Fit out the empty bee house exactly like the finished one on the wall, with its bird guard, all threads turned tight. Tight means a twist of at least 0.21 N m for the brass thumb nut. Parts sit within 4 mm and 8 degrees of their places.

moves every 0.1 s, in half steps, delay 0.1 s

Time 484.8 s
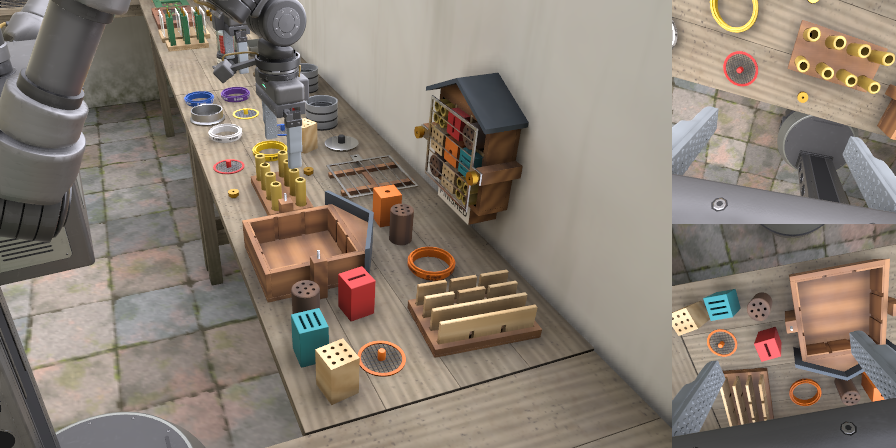C533 R478613485500600500461500592110e443515432 L442617609500600500540500408110e380541610

hold
B505500496
B518500485
B534499472
R513506502 B546498461
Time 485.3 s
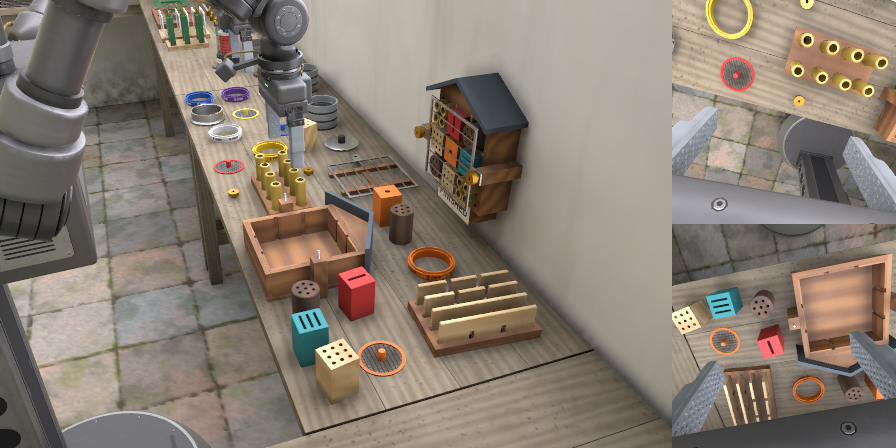C533 R483612482501600500465500594110e448515431 L452616608501600500536500407110e392541612

R516508498 L518506499 B552498457
B550498460
B540499468
B526499478
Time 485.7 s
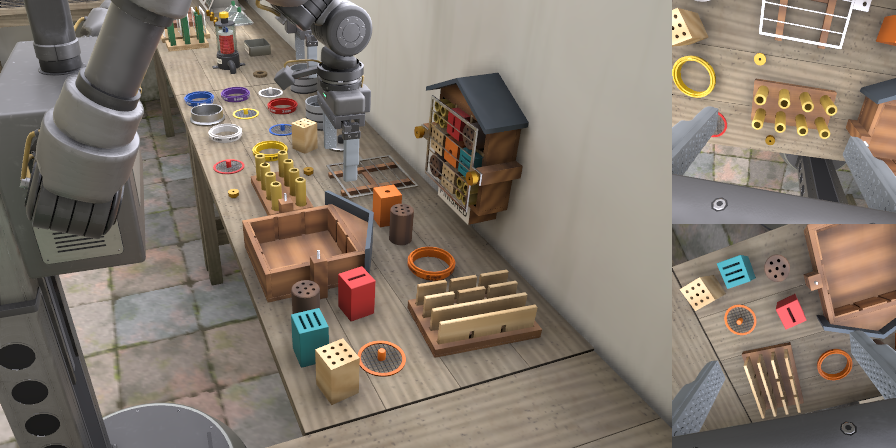C533 R506613474499600500476500597110e462515428 L490617603499600500524500403110e427541614

R487494500
R489494503 L487496502
hold
hold
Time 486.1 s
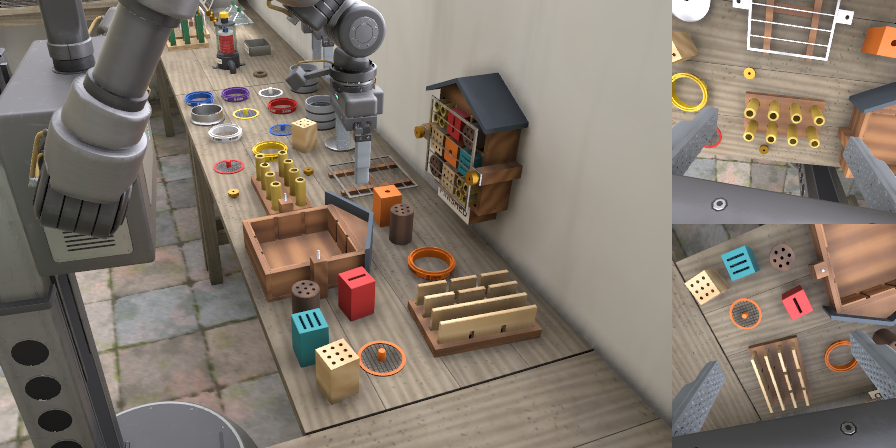C533 R506612473500600500477500597110e463515427 L491616602500600500523500403110e431541614

hold
hold
hold
hold
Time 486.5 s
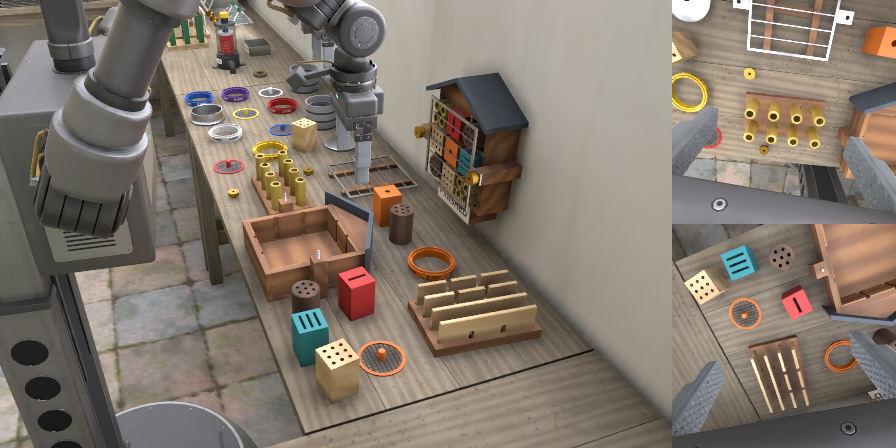C533 R507613473500600500477500597110e463515427 L493617602500600500523500403110e431541614

hold
hold
R514512502500506500495e521512498
R528524504500514500485e543526496
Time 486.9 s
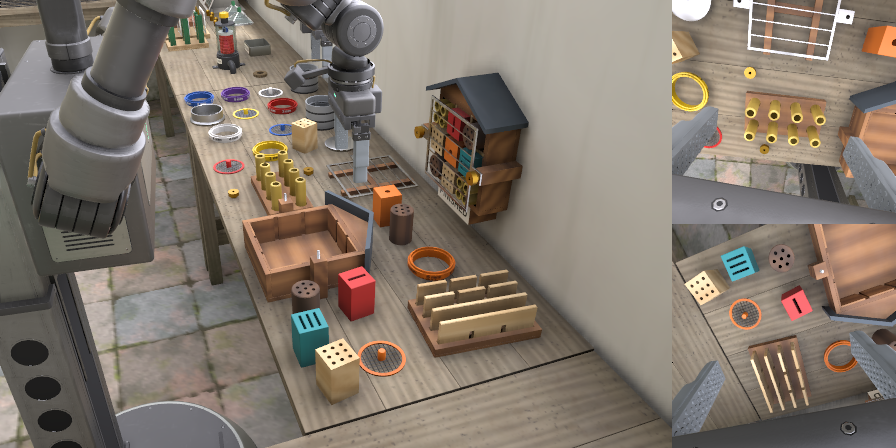C533 R507613473500600500479500598110e465516427 L492617602500600500523500403110e431541614

R546542508500524500500e567542499
R557552511500532500479e580556503
R565560513500536500500e586568507
R567562514500536500490e573566516
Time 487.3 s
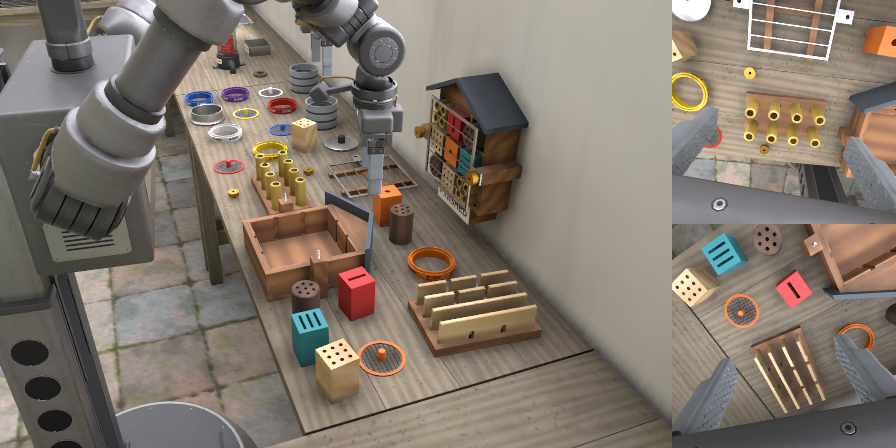C533 R519624476500600500501500600085e481527428 L492617602500600500523500403110e431541614

R565560513500536500500
R565560513501536498490
R565560513501536498500e553564526
R567560514501536498489
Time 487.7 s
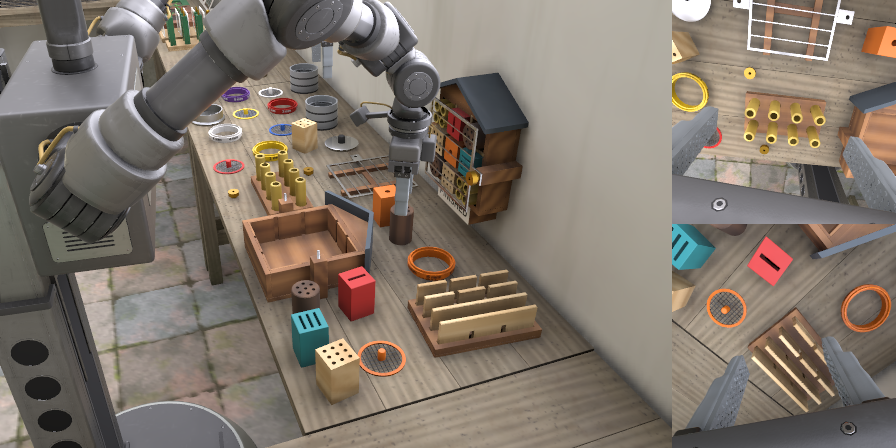C533 R533637479500600500527500596065e493541433 L492617602500600500523500403110e431541614

R567560514500536500500e547572531
R567560514500536500490e543576530
R565560513501536498500e538576534
R565558513501534498490
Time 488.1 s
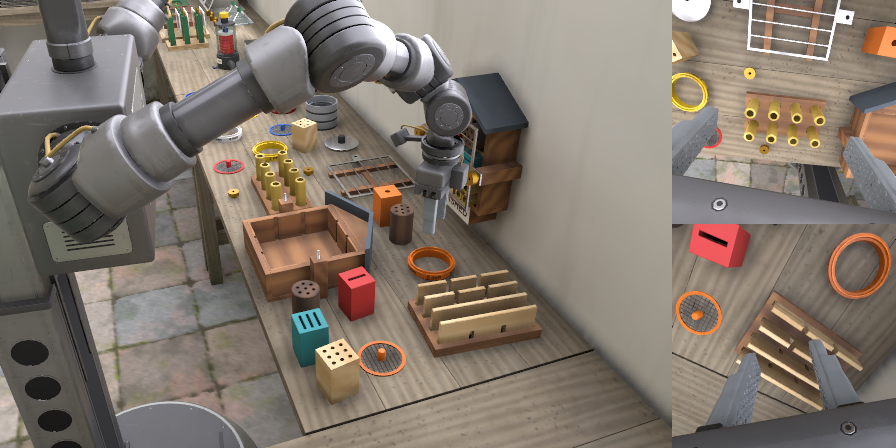C533 R547650481499600500552500586044e502557441 L492617602500600500523500403110e431541614

R563558513501534498500
R561554514499532498496
R547542510499526498500
R533528508501524498500
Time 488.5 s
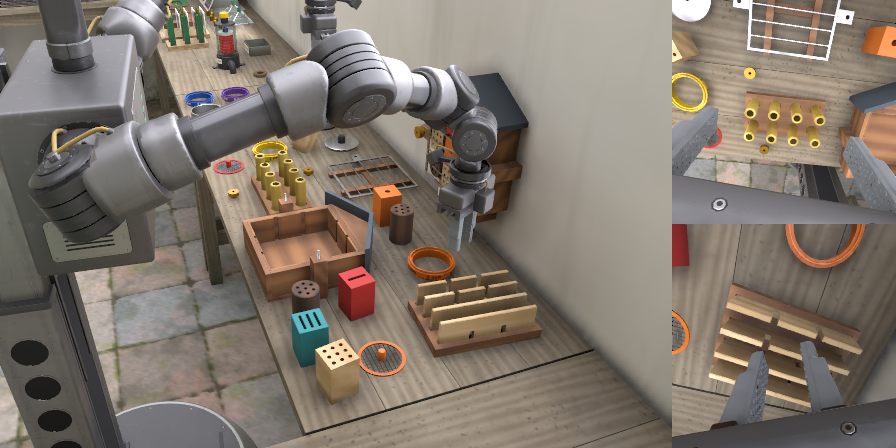C533 R559661484500600499570501571030e506572451 L492617602500600500523500403110e431541614

R518512503501546498500e506540514
R506502502501574498500e508540509
R500500500500592500500
R498500499500594500500
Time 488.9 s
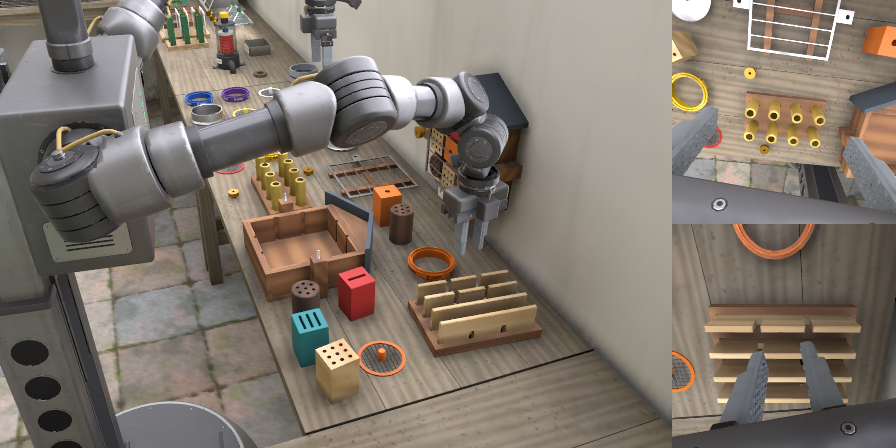C533 R562663484500600500595500530030e507580453 L492617602500600500523500403110e431541614

R498500499500594500500
R500498500500592500500
R500500500500590500500e500514506
R500500500500594500500e499504504
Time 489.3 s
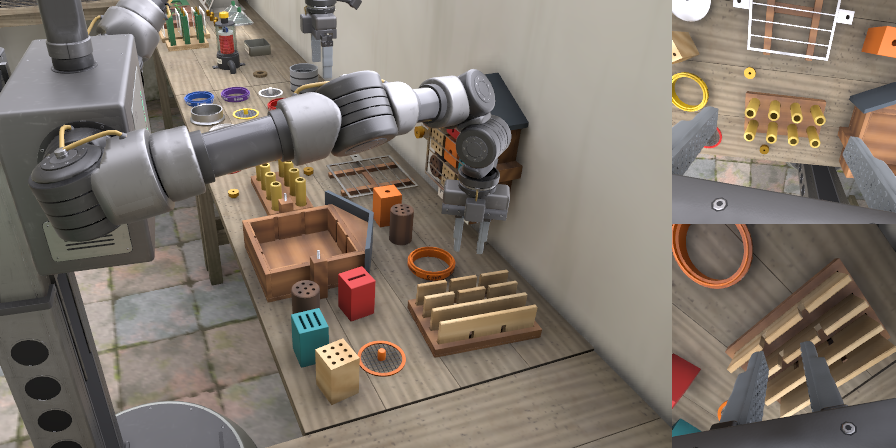C533 R562663485500600500593500462030e507584454 L492617602500600500523500403110e431541614

R500498500500592500500e500500500
R500498500500592500500e499500502
R498500499500594500500e500502500
R498500499500586500500e501500498
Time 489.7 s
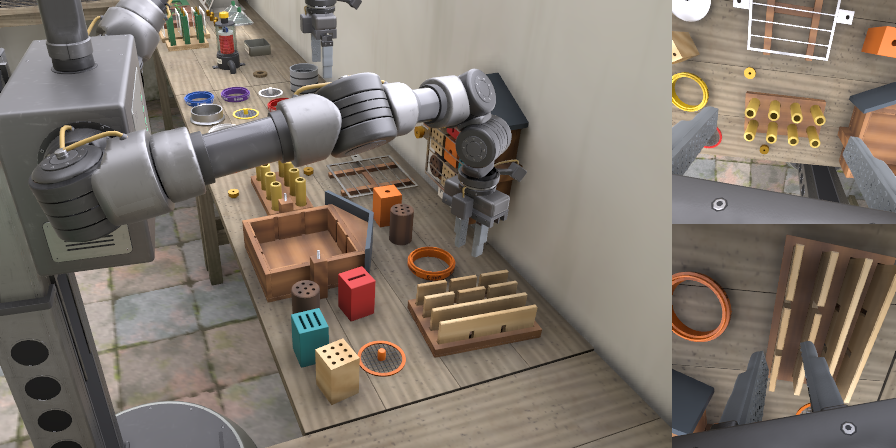C533 R562663485500600500548500412030e507584454 L492617602500600500523500403110e431541614

R500500500500556500500
hold
hold
hold
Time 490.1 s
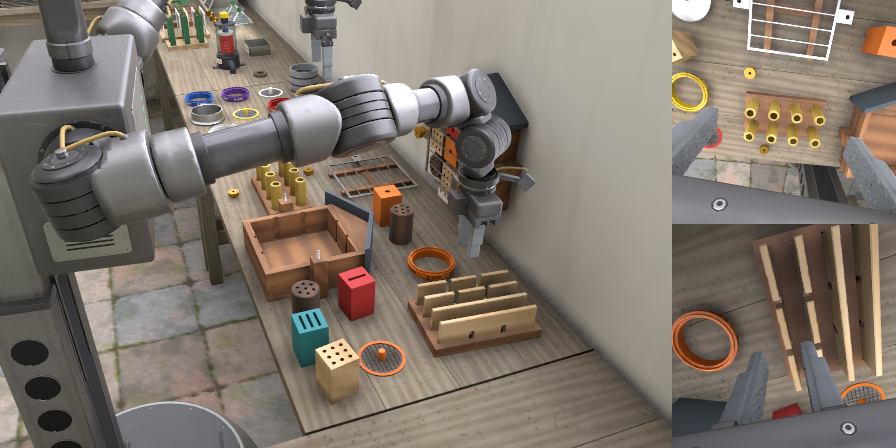C533 R562663485500600500525500403030e507584454 L492617602500600500523500403110e431541614

R500516500500500500497
R501536498500500500493
R499562498
R500578500
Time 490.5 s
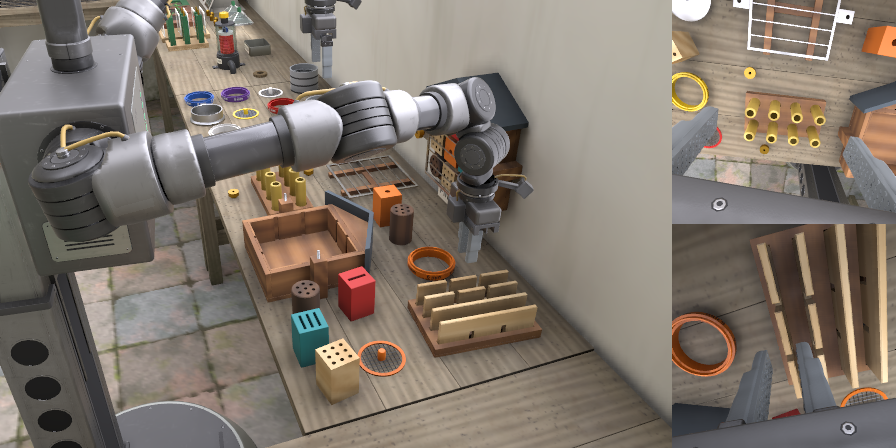C533 R561670484500600500525500403023e508589454 L492617602500600500523500403110e431541614

R500578500
R500568500
R500554500
R500538500
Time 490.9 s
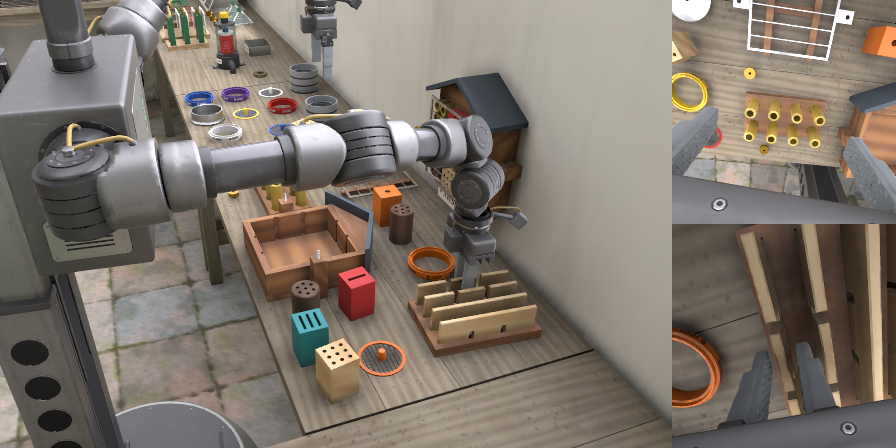C533 R561685484500600500525500403023e508599456 L492617602500600500523500403110e431541614

R500520500
hold
hold
hold
hold
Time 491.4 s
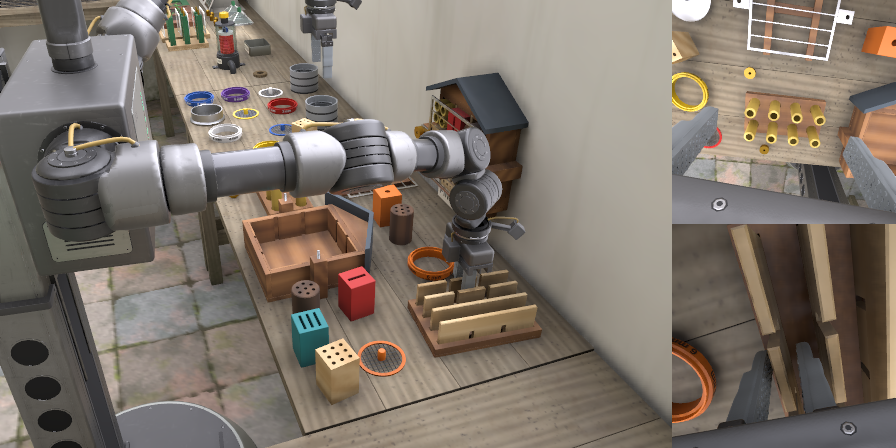C533 R561688484500600500525500403023e508601456 L492617602500600500523500403110e431541614

R500500500500500500477
hold
hold
hold
R500496500
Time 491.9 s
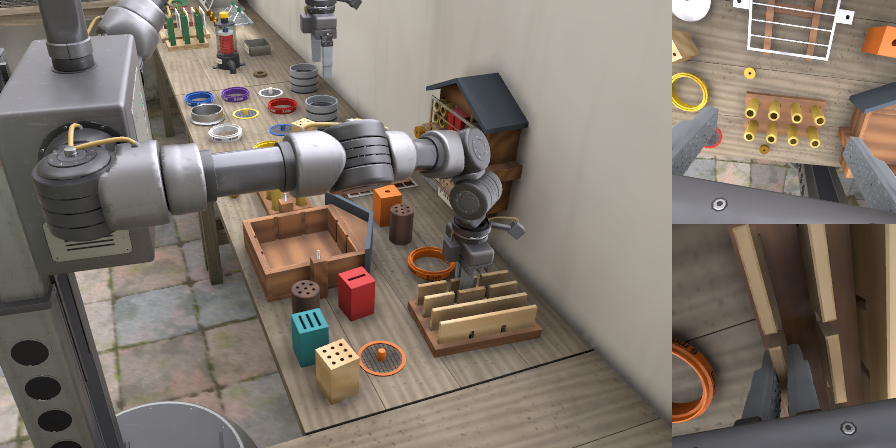C533 R561688484500600500525500403008e508601456 L492617602500600500523500403110e431541614

R500478500
R500454500
R500426500
R496402499
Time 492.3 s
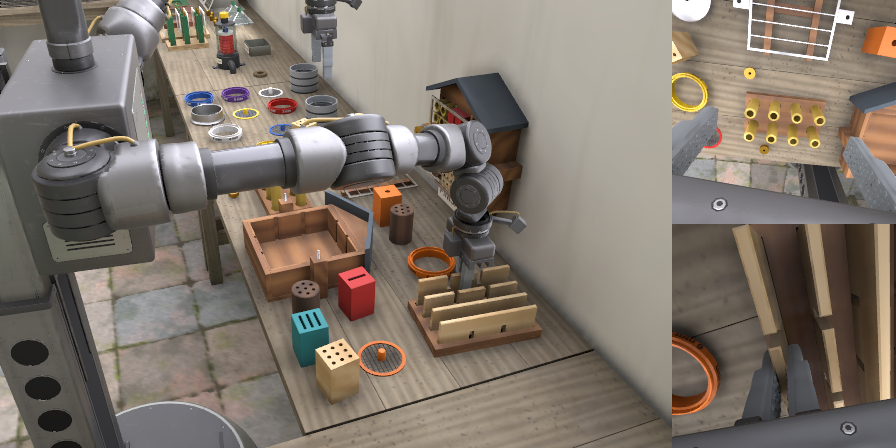C533 R562681485500600500525500403007e508595455 L492617602500600500523500403110e431541614

R488396505500506500500
R475404513500514500500e494422486
R458436523499526502500e494434479
R442468526499534502500e497450470
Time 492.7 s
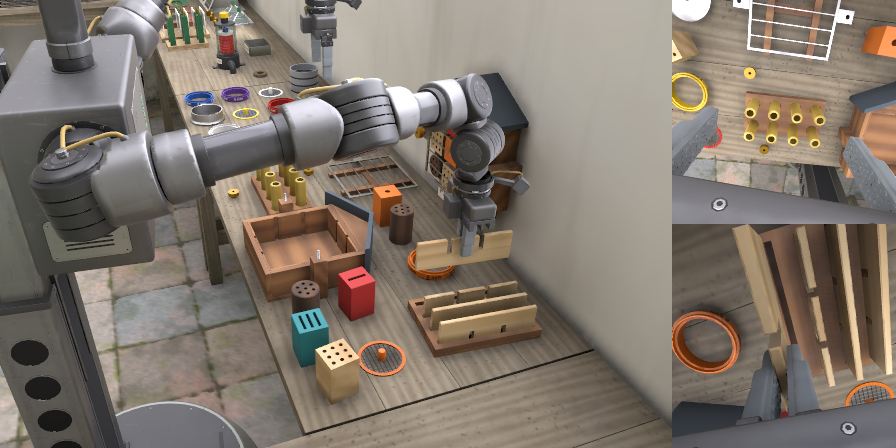C533 R558661487501600500518500402007e508579450 L492617602500600500523500403110e431541614

R436488531500536500500e498464472
R436494533500538500500e497474482
R436500533499538502500e496482493
R436500533500538500500e497486495
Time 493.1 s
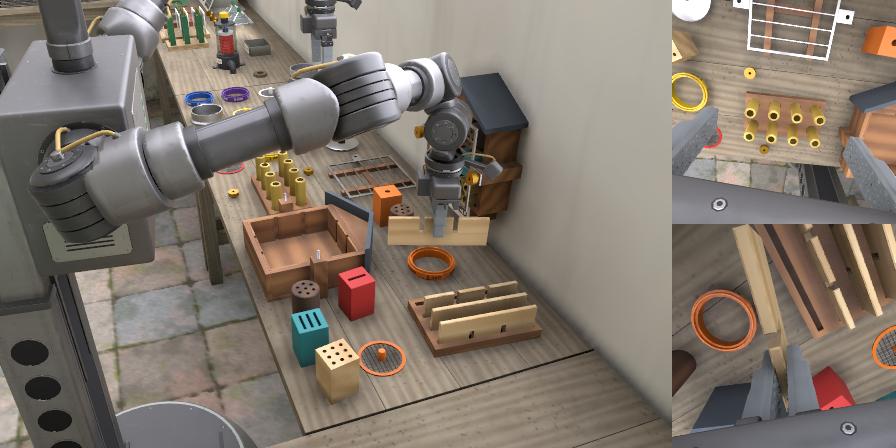C533 R546658492501600500494500400007e507574446 L492617602500600500523500403110e431541614

R435500535502538501500e497486497
R436500533502538501500e494486505
R436500531499538502500e495492509
R436498531499538502500e497498511
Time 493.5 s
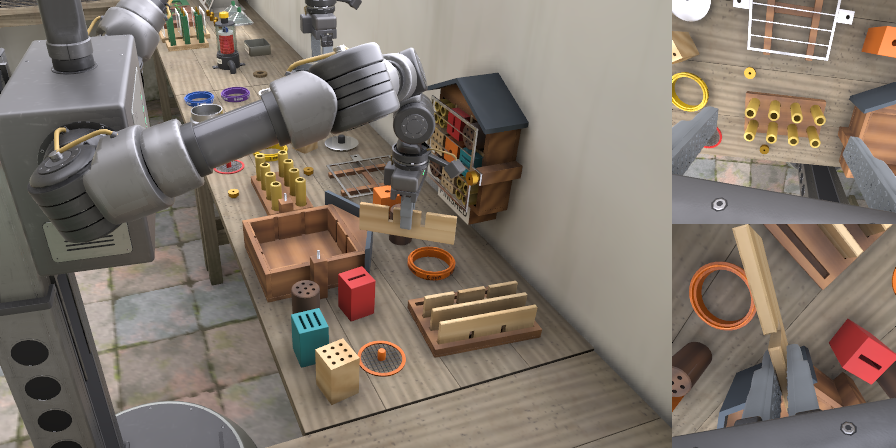C533 R531658500501600500463500407007e506570447 L492617602500600500523500403110e431541614

R436500533500538500500e493492517
R436500533500538500500e492492520
R434498532500538500500e493496523
R436500531499538502500e491494524
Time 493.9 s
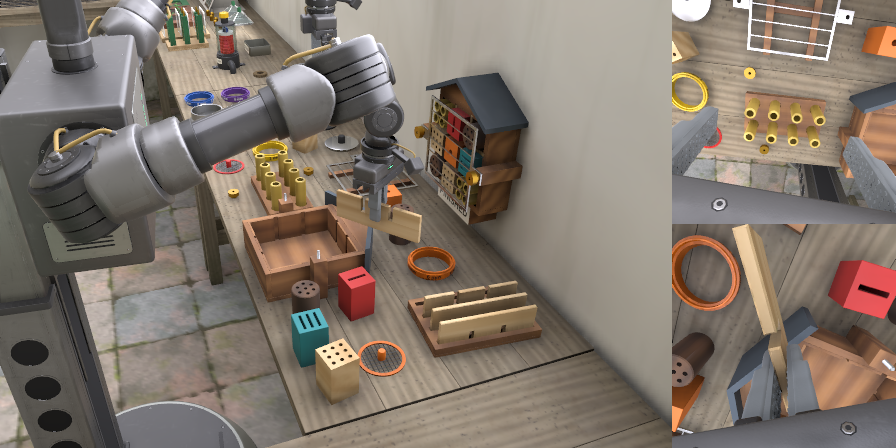C533 R517658507501600500439500421007e505569451 L492617602500600500523500403110e431541614

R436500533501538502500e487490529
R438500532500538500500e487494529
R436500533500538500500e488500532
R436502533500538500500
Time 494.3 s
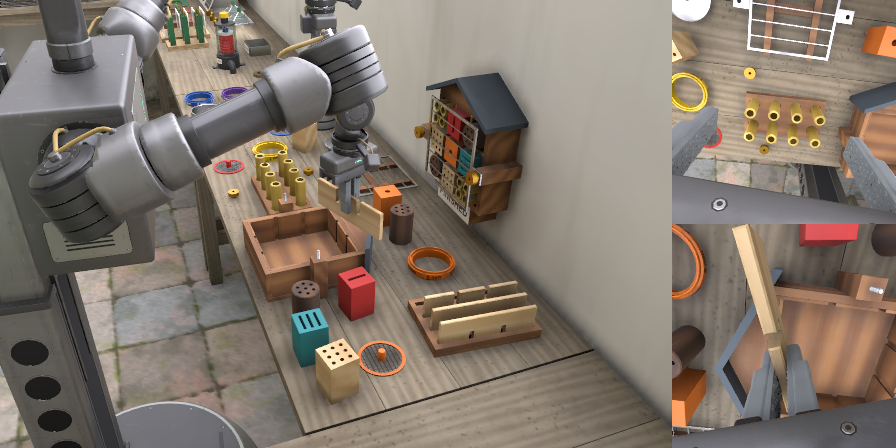C533 R504658514500600500419500441007e502568458 L492617602500600500523500403110e431541614

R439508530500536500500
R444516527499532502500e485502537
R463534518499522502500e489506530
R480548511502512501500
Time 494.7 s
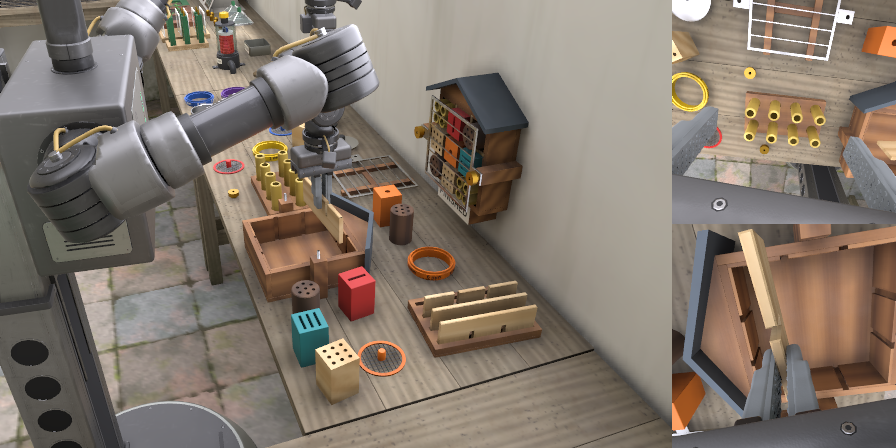C533 R491661521500600499407500463007e499569465 L492617602500600500523500403110e431541614

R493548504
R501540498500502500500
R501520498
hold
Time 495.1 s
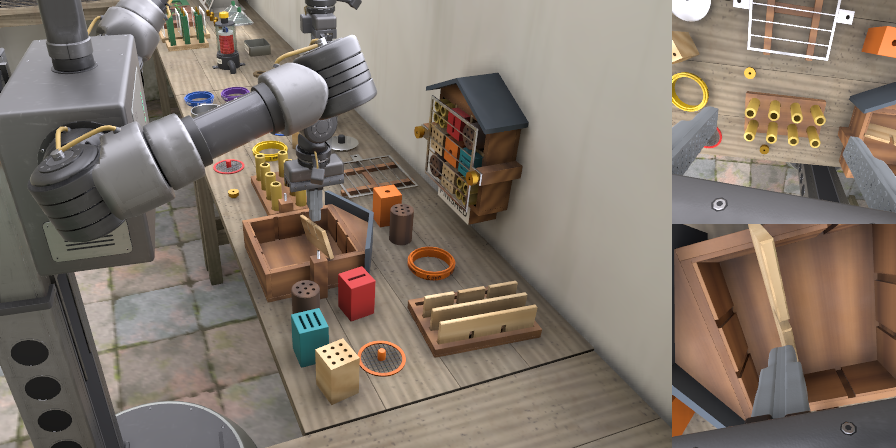C533 R490670521500600499406500466000e500576467 L492617602500600500523500403110e431541614

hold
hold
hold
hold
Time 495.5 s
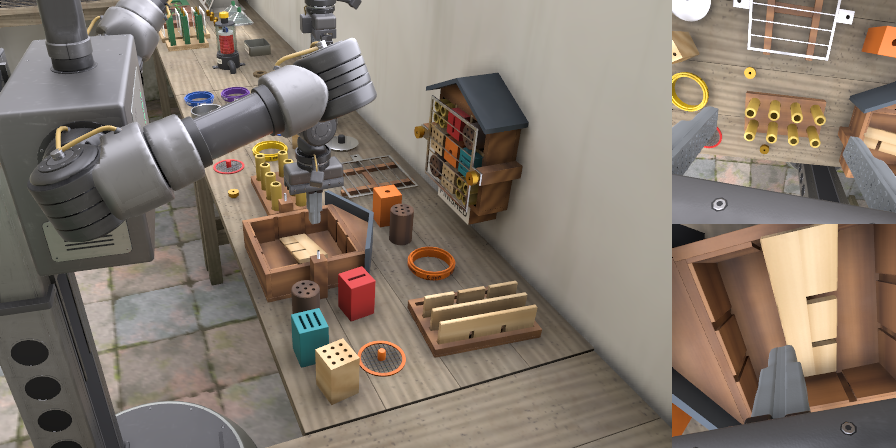C533 R490670521500600499406500466000e500575467 L492617602500600500523500403110e431541614

R498500491494500498513
R495500482487502496540
R490500470480502492540
R489500461474502490540
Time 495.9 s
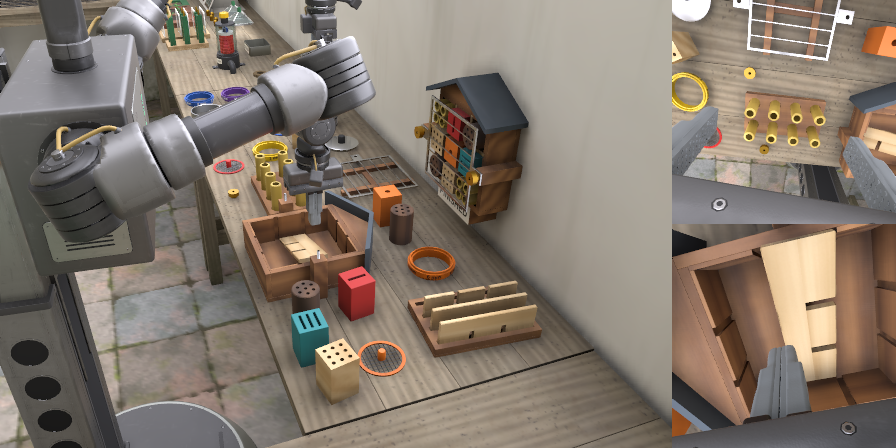C533 R489671519502600493406500467013e498574470 L492617602500600500523500403110e431541614

R487498459470502489540e465478546
R487496459471504491540e458472548
R491498468477502493532e469480534
R494498479485500495500
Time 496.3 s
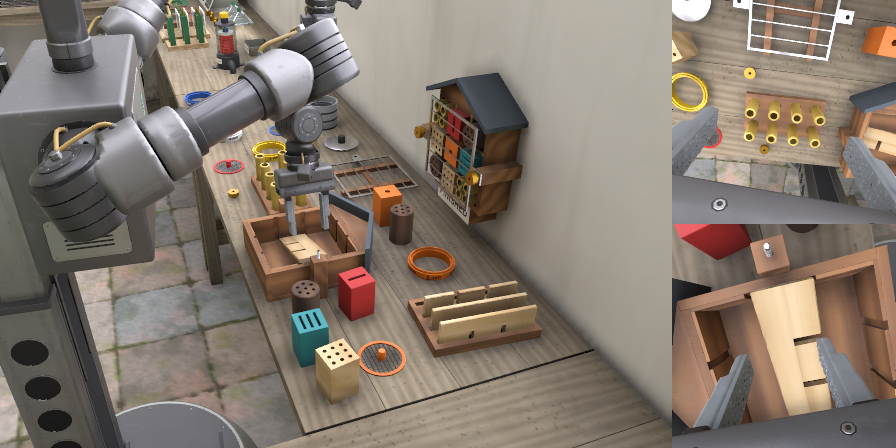C533 R487670510509596473405500469071e491570479 L492617602500600500523500403110e431541614

R499500489
R499500496
hold
hold
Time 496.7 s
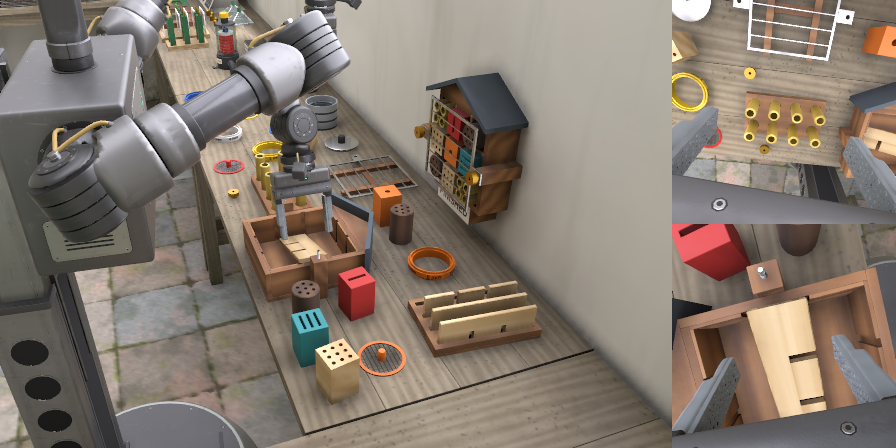C533 R486670508510594469405500469081e490570480 L492617602500600500523500403110e431541614

R502516494500500500495
R503534489500500500491
R505542485
R507542485
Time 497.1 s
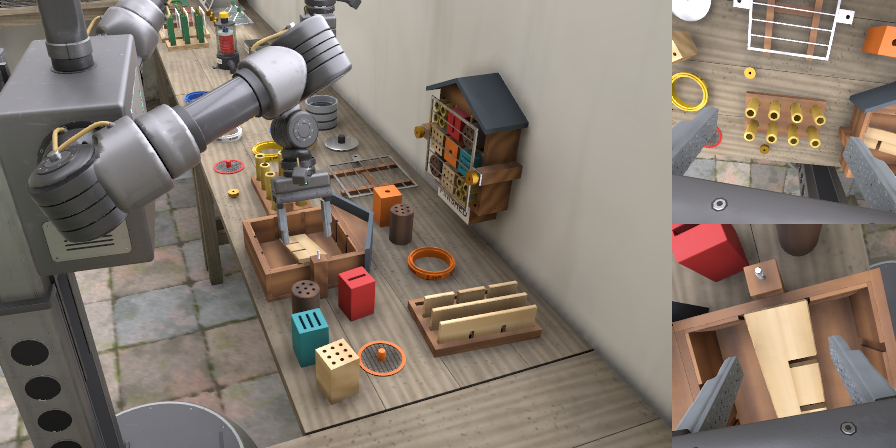C533 R486675507510594469405500469072e492574480 L492617602500600500523500403110e431541614

R503536489
R502524492
R499512496
hold
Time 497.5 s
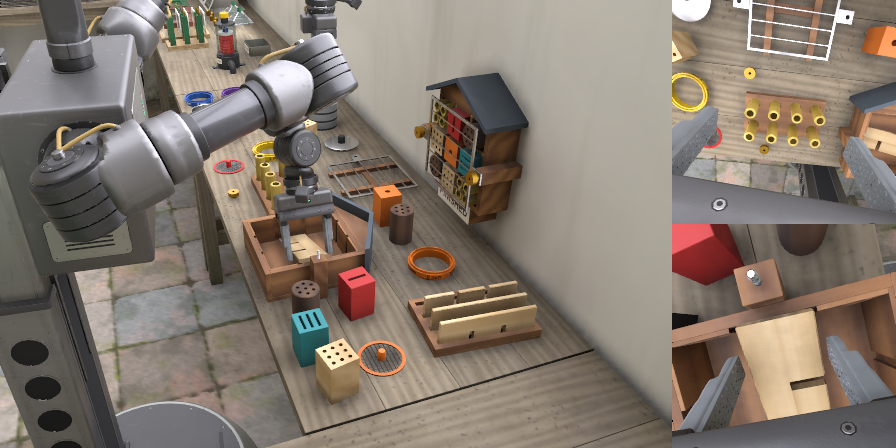C533 R487681504510594469405500469072e494579479 L492617602500600500523500403110e431541614

R500500500
R500500500498502499460
R500500500498502499460
R500500500500500500460
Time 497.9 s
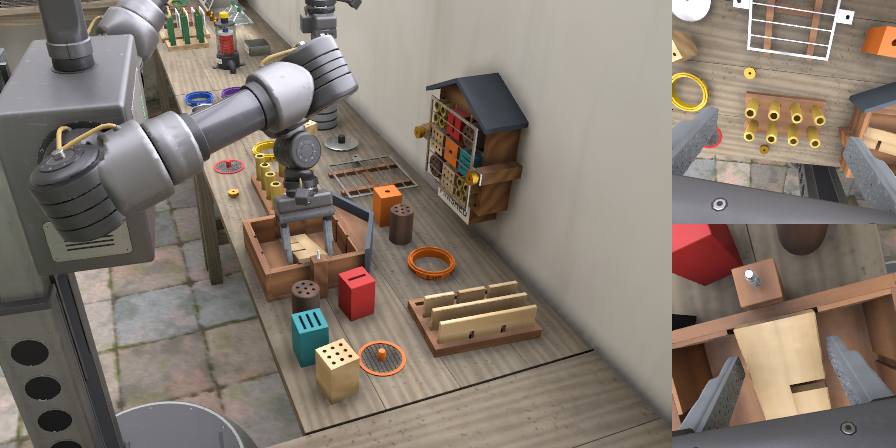C533 R487682504510594468405500470067e493579480 L492617602500600500523500403110e431541614

R500500500501498498460
R500498500501500498490
R500498500500500500490
R500500500500500500490
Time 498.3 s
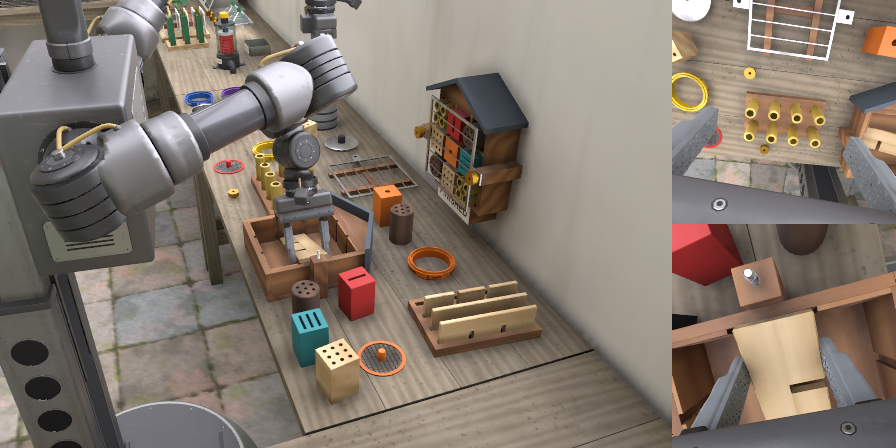C533 R487682505511594468405501469059e493579480 L492617602500600500523500403110e431541614

hold
hold
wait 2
R501478498
R500452500
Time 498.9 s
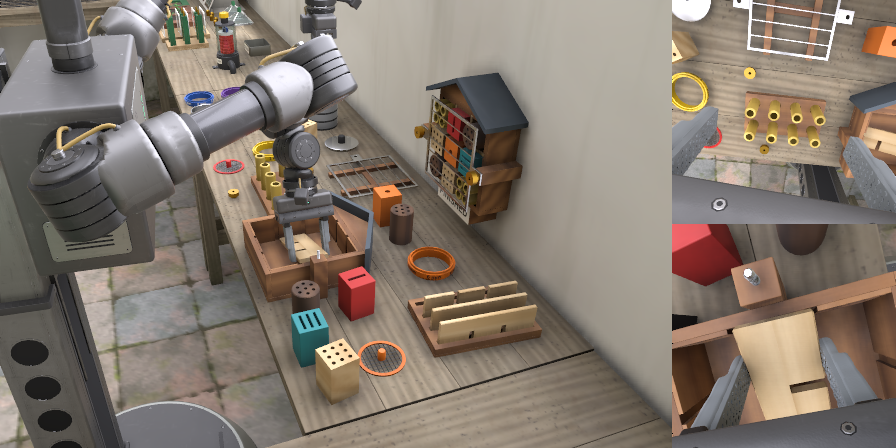C533 R487681504511594468405501469059e493578480 L492617602500600500523500403110e431541614

R500420500e488430484
R501402498501502502500e475402480
R500408500510508503500e486412462
R499430502517514505500e509442442
